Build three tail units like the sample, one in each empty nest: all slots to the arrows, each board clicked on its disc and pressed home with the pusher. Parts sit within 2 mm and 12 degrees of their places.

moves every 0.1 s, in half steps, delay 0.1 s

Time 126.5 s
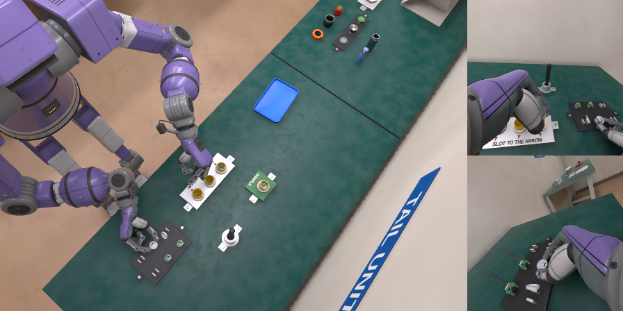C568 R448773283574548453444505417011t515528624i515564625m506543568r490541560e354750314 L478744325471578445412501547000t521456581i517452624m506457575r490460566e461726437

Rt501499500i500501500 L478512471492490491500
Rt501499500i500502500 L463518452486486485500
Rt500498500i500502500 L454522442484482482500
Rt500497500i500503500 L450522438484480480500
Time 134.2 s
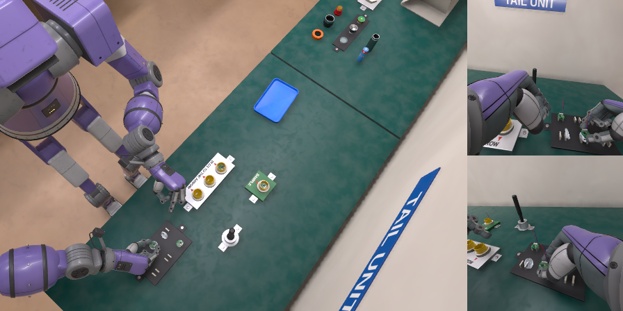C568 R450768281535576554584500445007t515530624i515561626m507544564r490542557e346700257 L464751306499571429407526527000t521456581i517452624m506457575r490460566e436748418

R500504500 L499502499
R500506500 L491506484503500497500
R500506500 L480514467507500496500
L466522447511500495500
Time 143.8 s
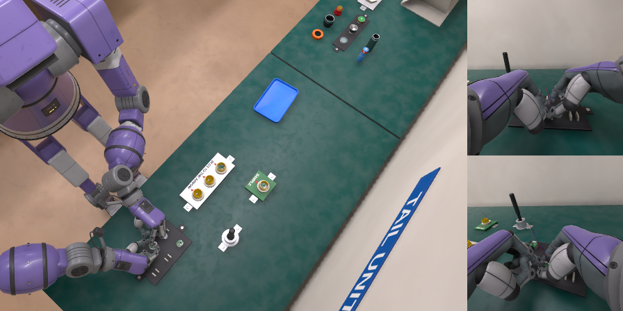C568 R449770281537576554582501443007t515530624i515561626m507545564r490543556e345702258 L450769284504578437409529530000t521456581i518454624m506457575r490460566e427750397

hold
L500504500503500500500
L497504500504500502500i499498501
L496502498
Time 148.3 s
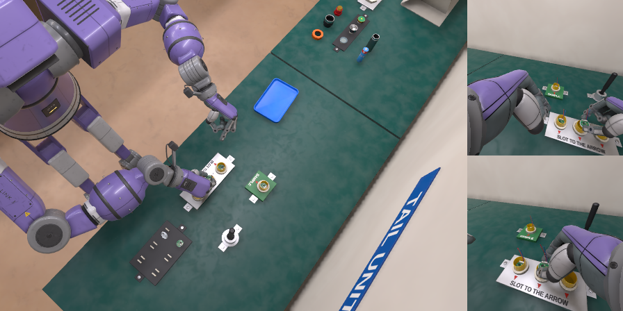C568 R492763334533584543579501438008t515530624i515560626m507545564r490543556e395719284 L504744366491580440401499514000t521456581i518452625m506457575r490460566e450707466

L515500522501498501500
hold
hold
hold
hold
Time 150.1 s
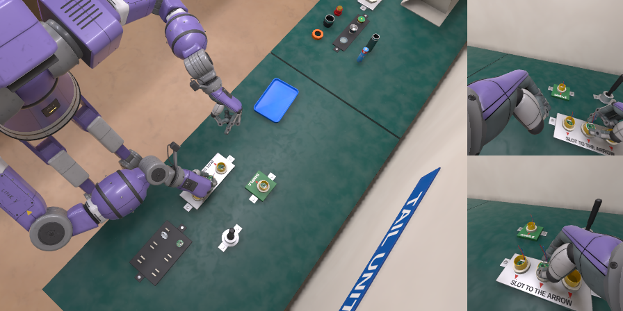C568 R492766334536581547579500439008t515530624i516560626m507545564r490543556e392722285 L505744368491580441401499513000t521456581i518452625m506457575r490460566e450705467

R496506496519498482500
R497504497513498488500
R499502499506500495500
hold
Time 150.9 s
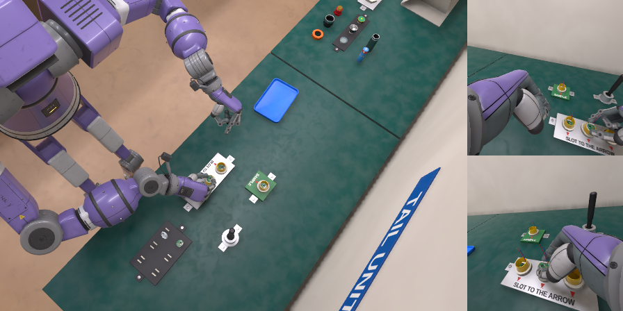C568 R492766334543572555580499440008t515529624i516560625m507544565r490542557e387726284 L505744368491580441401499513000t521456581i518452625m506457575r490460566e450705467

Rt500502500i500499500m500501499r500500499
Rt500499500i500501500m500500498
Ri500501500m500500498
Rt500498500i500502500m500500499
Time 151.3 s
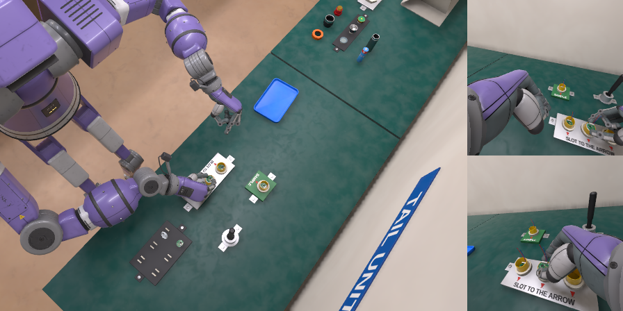C568 R492766334543572555580499439010t515528624i516561625m507545565r490542557e387726284 L505744368491580441401499513000t521456581i518452625m506457575r490460566e450705467

Rt500497500i500502500
Rt499494500i499508500m500500501r500500501
Rt499493500i499511500m500500502r500499505
Rt500496500i499508500m500497505
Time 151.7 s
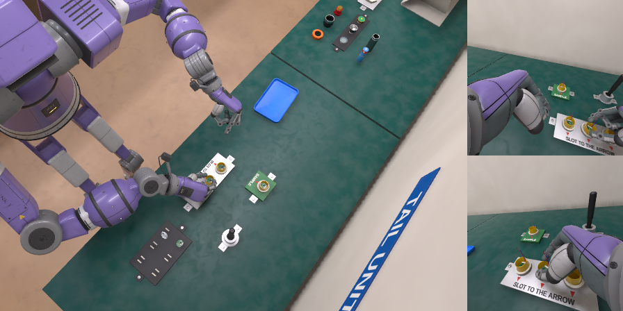C568 R492766334542572555580499439017t515524624i515566625m507545564r490542558e387726284 L505744368491580441401499513000t521456581i518452625m506457575r490460566e450705467

Rt501500500i500503500m499499508r500499506
Rt500501500i500499500r500499504
Rm500501505r500499503
R499496499r500500502e502492493
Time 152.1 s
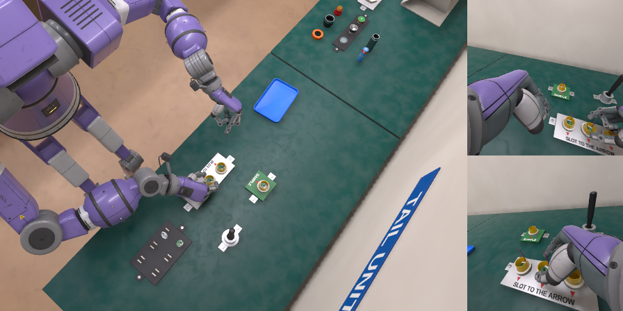C568 R492766334542572555580499439020t515522624i515572625m506543572r490540564e387726284 L505744368491580441401499513000t521456581i518452625m506457575r490460566e450705467

R490482490
R480464475499500501500
R465456454497500503500
R450458435494498503500e454460439
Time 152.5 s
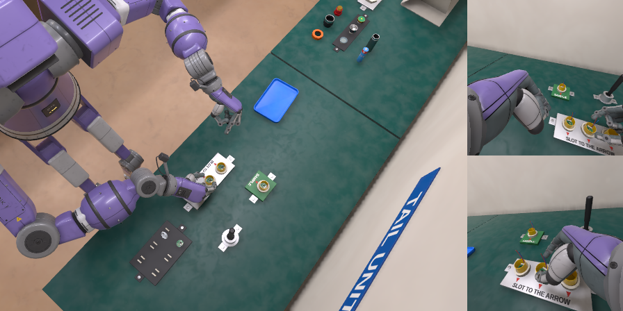C568 R489761330542573554580499439020t515522624i515571625m507544574r490540566e384722278 L505744368491580440401499513000t521456581i518452625m506457575r490460566e450705467

R439470423494498503500e438456434
R435482419494498503500 L497500497500502500500
R435494419494498503500 L489500483500506500500
R436496414493498504500 L478500465500510500500
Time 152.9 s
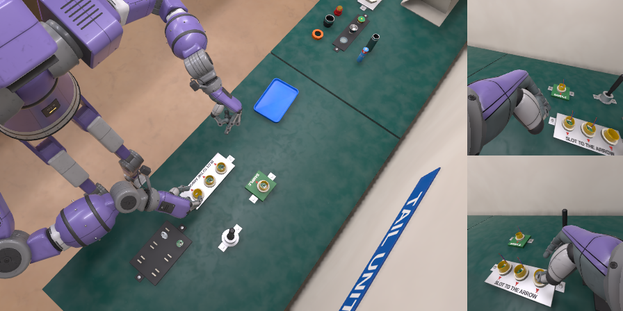C568 R476756314541576551580497440020t515522624i515571625m507544574r490540566e369714266 L504744367491580441401499514000t521456581i518452625m506457575r490460566e450705466

R436500414493498504500e425454461 L466500444499516499500
R438502419494498503500e429452468 L458500429497520500500
R444514429494498503500 L453500421497522500500
R455526443 L450500418499524501500
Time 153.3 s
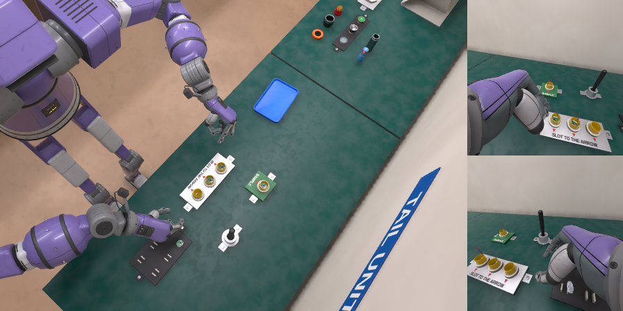C568 R462756295538579547581496441020t515522624i515571625m507544574r490540566e355705259 L496744353483579441404500527000t521456581i518452625m506457575r490460566e456710460

R469542461497500503500 L452500422500524500500
R480548475499500501500 L457500431499522499500
R489546485 L466500447497516500500
R495538491 L480500464499510501500
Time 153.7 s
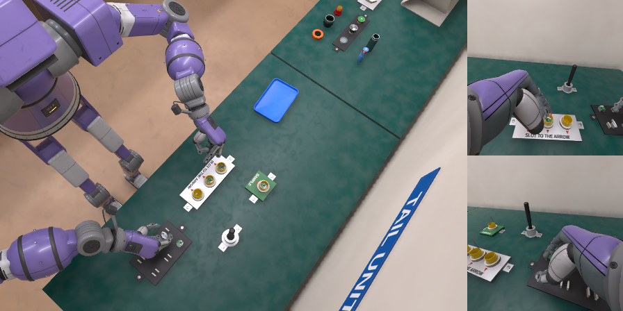C568 R457765289537580547581496442020t515522624i515571625m507544574r490540566e350707260 L487744340475579444409500540000t521456581i518452625m506457575r490460566e460718449

R497522497 L489500483
L496500493500502500500
hold
hold
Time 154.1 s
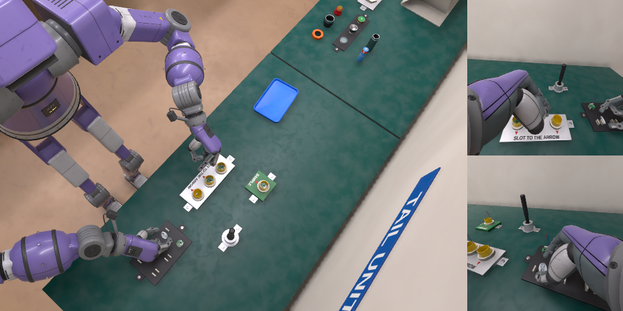C568 R456768289537580547581496442020t515522624i515571625m507544574r490540566e350708261 L485744336473579445410500544000t521456581i518452625m506457575r490460566e460720446

hold
R501510501501502501500
R501520501503504500500
R501524501504506502500
R500518500503506500500
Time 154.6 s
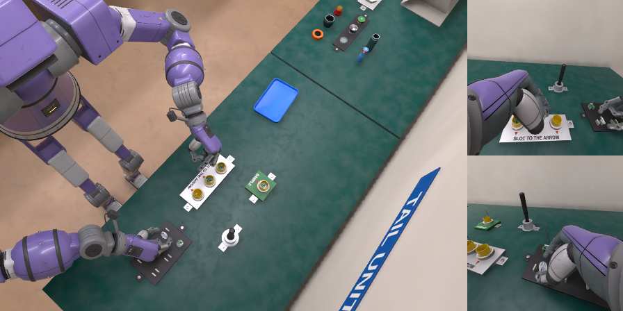C568 R457771289538580547580497440020t515522624i515571625m507544574r490540566e350710262 L485744336473579445410500543000t521456581i518452625m506457575r490460566e460720446

R500510500
R500504500
hold
hold
hold
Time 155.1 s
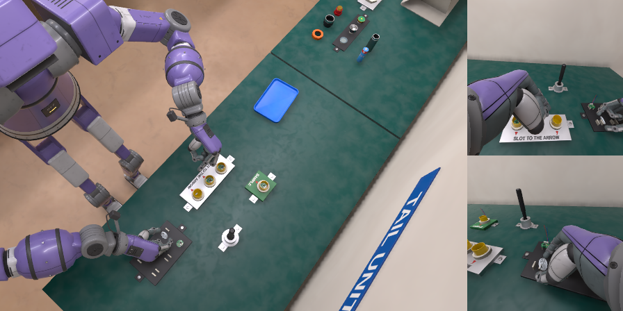C568 R457773289539579547579498438020t515522624i515571625m507544574r490540566e350712263 L485744336473579445410500543000t521456581i518452625m506457575r490460566e460720447

R500500500500500503500
R499500499
hold
hold
hold
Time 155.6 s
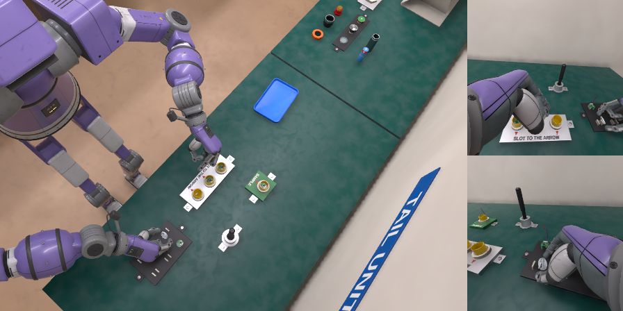C568 R457773289538580547579499438020t515522624i515571625m507544574r490540566e350711262 L485744336473579445410500543000t521456581i518452625m506457575r490460566e460720447

Rt500505500i500495500
hold
Rt500505500i500495500
Rt500505500i500495500
Rt500504500i500495500
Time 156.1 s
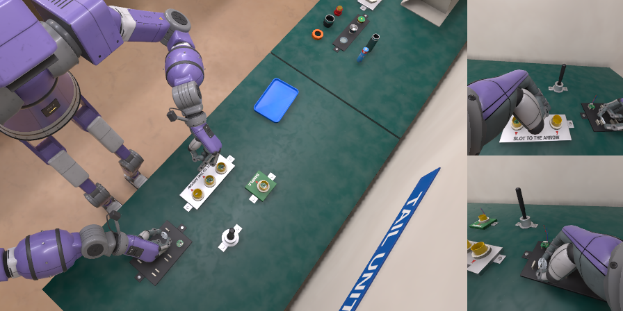C568 R457773289538580547579499438011t515528625i515565626m507544574r490540566e350711262 L485744336473579445410500543000t521456581i518452625m506457575r490460566e460720447

Rt500499500i500497500
Rt500504499i501495499
Rt500508498i501493498m500500497r500500497
Rt501509498
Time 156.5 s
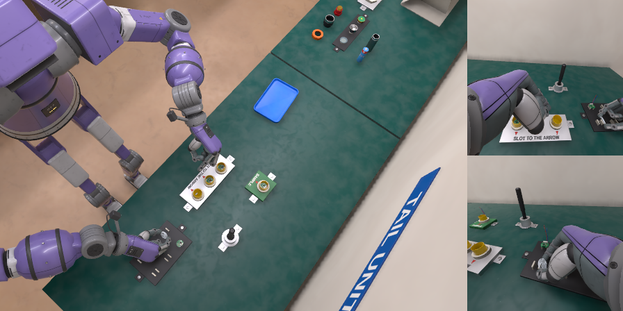C568 R457773289538580547579499438010t515528624i515563626m507544572r490541564e350711262 L485744336473579445410500543000t521456581i518452625m506457575r490460566e460720447

Rt501509498i501492498m500500497r500500497
Rm500500497r500500497
Rm500500497
Rm500500497r500500497
R501492501499500501500
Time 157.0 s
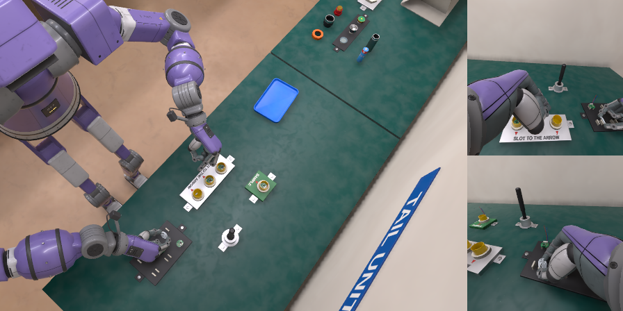C568 R457773289538580547579499438010t515529624i515563626m507544568r490541560e350711262 L485744336473579445410500543000t521456581i518452625m506457575r490460566e460720447

R501478501494500505500m500500497r500501498e509482489
R503474503484498512500e520474487
R504484507472494520500e539474489
R508490512462492527500m500501498r500501498
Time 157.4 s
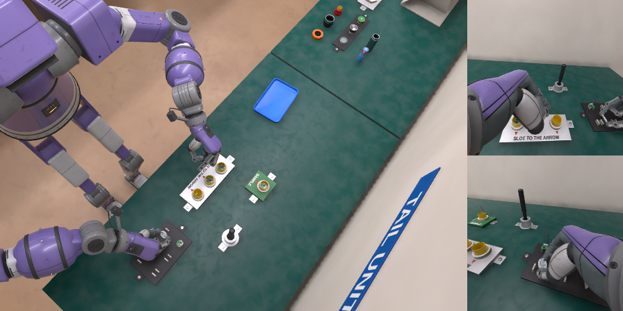C568 R457769289528589536580498441010t515529624i515563626m507544566r490542559e354707260 L485744336473579445410500543000t521456581i518452625m506457575r490460566e460720447

R508496514459492530500
R508498514457490530500
R508500514457490530500
R508502514455492528500e580490515
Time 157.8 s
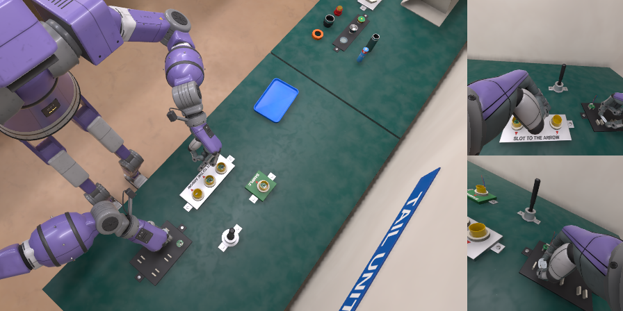C568 R458769291509599511584498446010t515529624i515563626m507545564r490542557e368705261 L485744336473579445410500543000t521456581i518452625m506457575r490460566e460720447

R507504513457492527500e580490521
R507504513455492525500e578494528
R508504512457492524500e574498532
R505506511464494520500e563500532
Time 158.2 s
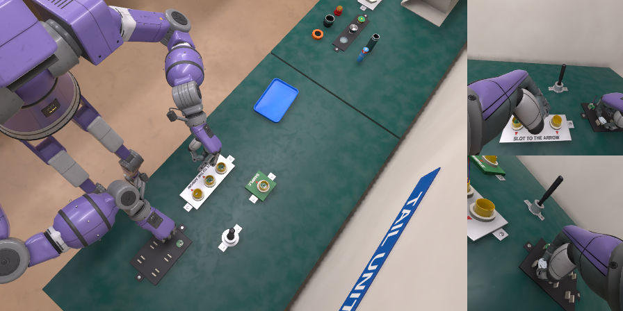C568 R459770292490597476588497452010t515529624i515563626m507545564r490542557e384704267 L485744336473579445410500543000t521456581i518452625m506457575r490460566e460720446

R504504507473496515500
R501502504484498509500
hold
hold
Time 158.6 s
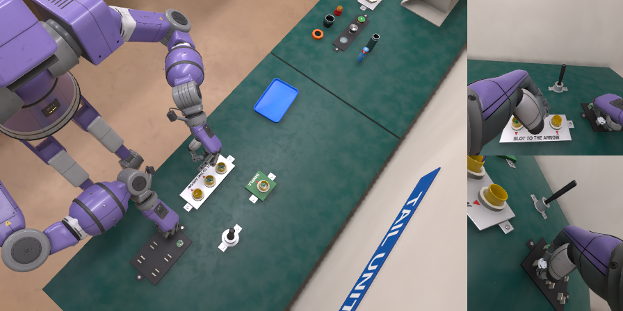C568 R458770293485593467589498454010t515529624i515563626m507545564r490542557e391704270 L485744336473579445410500543000t521456581i518452625m506457575r490460566e460720446

hold
R500504500500494500500
R500506500499490501500
R500508500499488501500
R500506500500490503500
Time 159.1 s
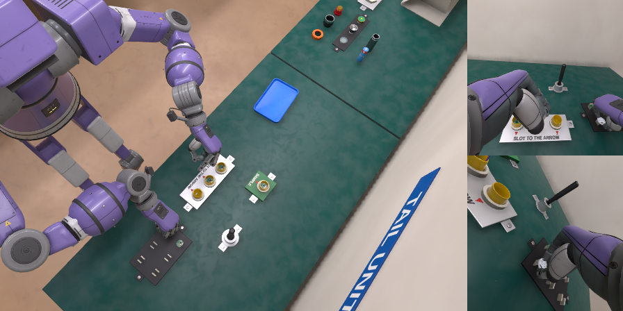C568 R459771293486593466591498458010t515529624i515563626m507545564r490542557e390704270 L485744336473579445410500543000t521456581i518452625m506457575r490460566e460720447

hold
hold
Rt501506499i501494499 L491506487496496496500
Rt500502500i500498500 L478512471492494491500
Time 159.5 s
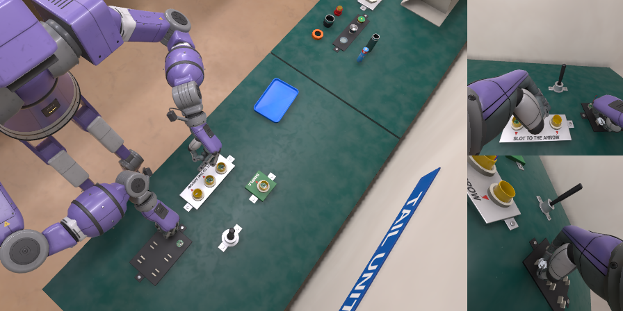C568 R459772293486593465592499461010t515529624i515563626m507545564r490542557e390704270 L485744336474579444410500543000t521456581i518452625m506457575r490460566e459721446

Rt500499500i500501500 L465520454486490485500
Rt500499500 L458522443484486482500
Rt500498500i500502500 L454522439482484481500
R500498500t500498500i500502500 L458520443485486481500e421570445
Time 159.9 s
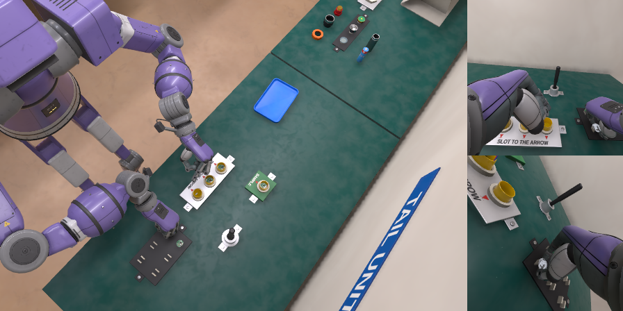C568 R459772293486593465592499461013t515527625i515565626m507545564r490542557e390704270 L478748326486575435407514535000t521456581i518452625m506457575r490460566e447737436

R500484497503500497500t500495500i500506500m500500502r500499501 L467518456488490484500e438548460
R499472493509500495500t500493500i500508500m500498504r500499505 L478512471492494488500
R498474486527502488500m499500506r500499505 L491506487497496494500
R495484477547504480500m499500506r500499506e422486458
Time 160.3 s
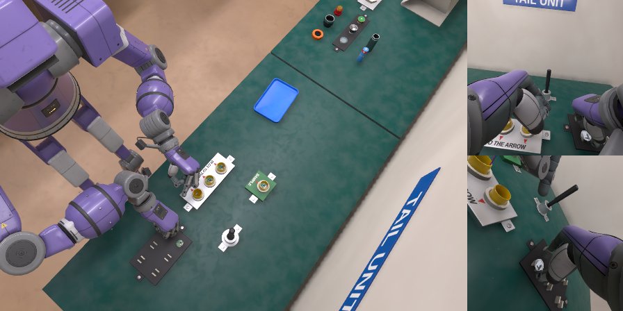C568 R459768292490596473592498460023t515521625i515573626m507544568r490541561e385702266 L473751317498571429407525528000t521456581i518452625m506457575r490460566e437744430

R492494474557504476500m500500506r500499505e407490459
R491498473560504474500m500500502e402496466
R492500474557504474500i500500499m500500502e409500476
R492498471559504472500
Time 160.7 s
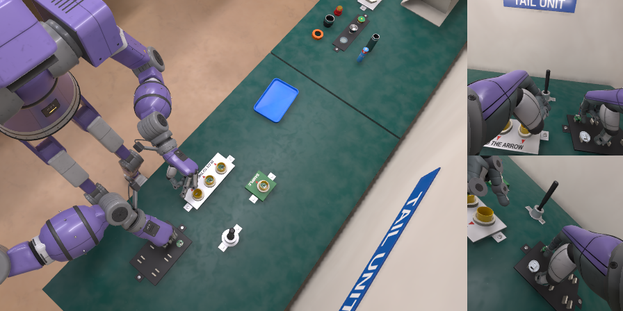C568 R458767289505599509590500457024t515520625i515574626m506544573r490540565e366700259 L473751317498571429407525527000t521456581i518452625m506457575r490460566e437744430

R495498472559504472500
R497502473557506474500m500500501
R509504472547504477500e486484494
R521506470537502481500e526458490
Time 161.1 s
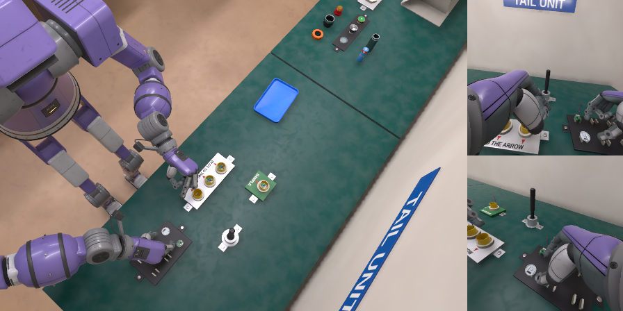C568 R458767284524583550589501455025t515519625i515574625m506544574r490540566e356699257 L473751317498571429407525528000t521456581i518452625m506457575r490460566e437744430

R541504467520504487500e555454492
R552506476e561482503
R550508500e546510511
R535508517
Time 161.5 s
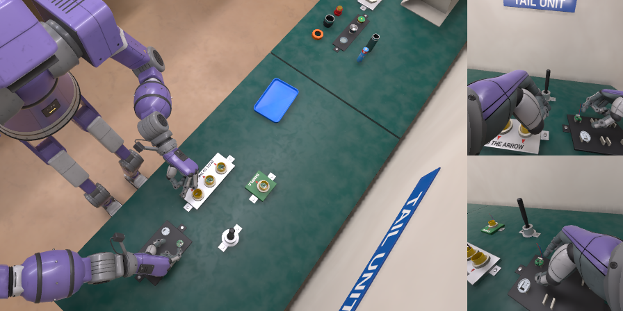C568 R466767280530577557588500453025t515519625i515574625m506544574r490540566e367695257 L473751317499571429407525527000t521456581i518452625m506457575r490460566e437744430

R516506515
R507502504
hold
hold
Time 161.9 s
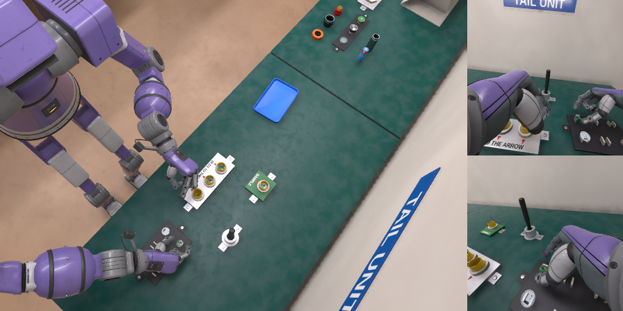C568 R470768282530577557588500453025t515519625i515574625m506544574r490540566e369697258 L473751317498571429407525527000t521456581i518452625m506457575r490460566e437744430

hold
R499500501
Re487524504
Re478542509
Re476548512
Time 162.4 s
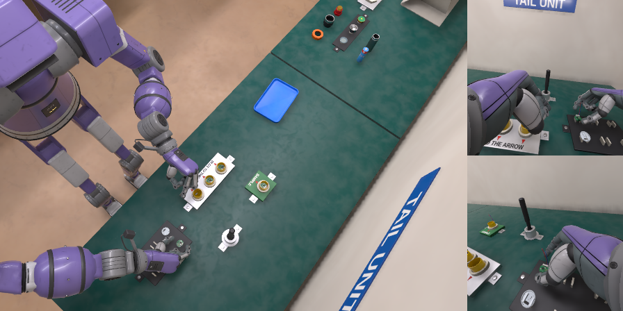C568 R470768282530577557588500453025t515519625i515574625m506544574r490540566e366701259 L473751317498571429407525527000t521456581i518452625m506457575r490460566e437744430

Re478546515
Re480548519
Re482546522
Re486548524
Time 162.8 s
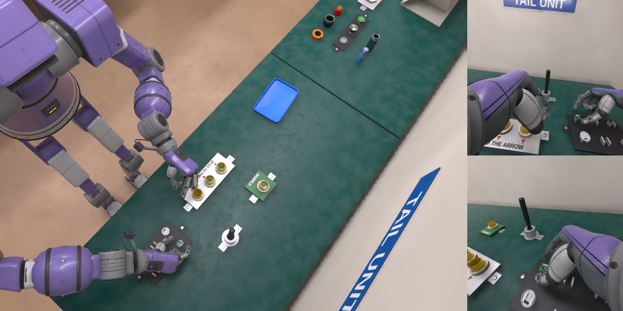C568 R470768282530577557588500453025t515519625i515574625m506544574r490540566e362710263 L473751317498571429407526527000t521456581i518452625m506457575r490460566e437744430

R501502501e488548525
Re489548529
Re492548532
Re495546535
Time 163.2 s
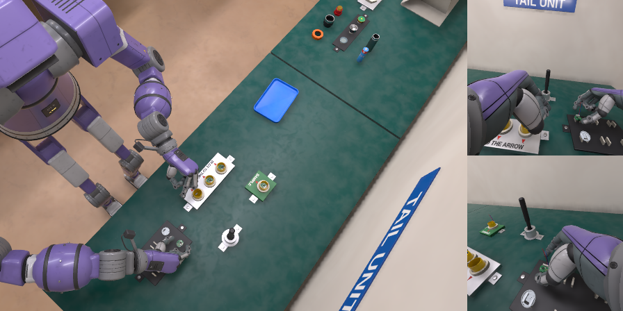C568 R470768282530577557588500453025t515519625i515574625m506544574r490540566e360720269 L473751317498571429407525527000t521456581i518452625m506457575r490460566e437744430

R500500500e496548537
Re498538532
hold
hold
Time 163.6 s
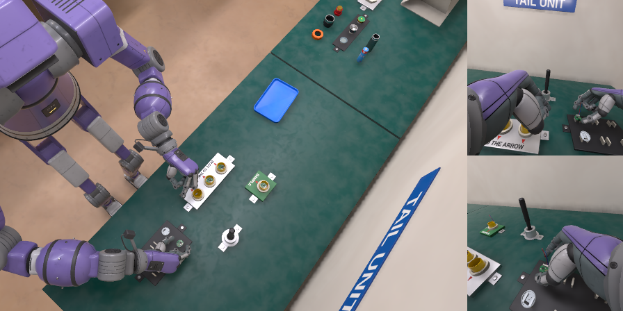C568 R470768282530577557588500453025t515519625i515574625m506544574r490540566e360728274 L473751317498571429407525527000t521456581i518452625m506457575r490460566e437744430

R500502500
hold
Rt501502499
R500508500t501505499i500496500
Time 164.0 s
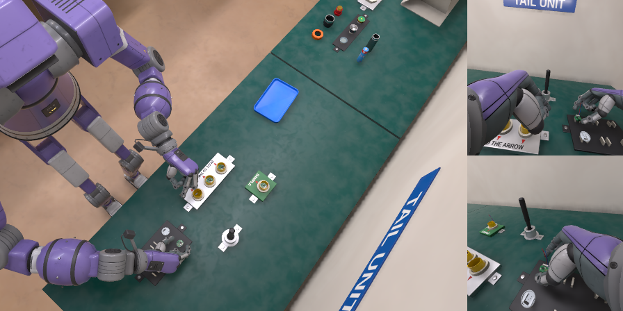C568 R470769282530577557588500453024t515520625i515574625m506544574r490540566e360728274 L473751317498571429407525527000t521456581i518452625m506457575r490460566e437744430

R499520501501500499500t500505500
R497522503i500496500
R499512501499500499500t500501500
Rt500506499i500494499m500500498r500500498
